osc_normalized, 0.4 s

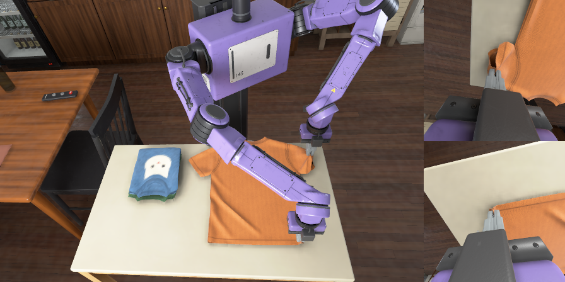R 653 -165 30, 0 0 -100, -51 -86 0, 2. L 428 54 60, 0 0 -100, -51 -86 0, 2. Base. Camera 856 -489 894, -60 24 -76, 46 88 -9

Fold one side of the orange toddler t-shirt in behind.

[-0.029, -0.051, 0.070, 0.000, 0.000, 0.000, 0.99, -0.092, -0.157, 0.199, 0.000, 0.000, 0.000, 0.91, 0.000, 0.000, 0.000]
